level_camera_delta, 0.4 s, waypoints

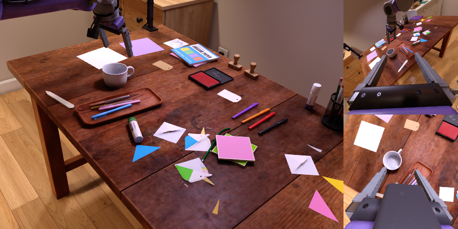R -145 450 971, 11 89 44, 89 11 -45, 80. L -507 300 815, 91 38 17, 8 25 -97, 80. Camera 621, 4 58 81, 100 -6 0

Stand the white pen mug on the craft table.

done
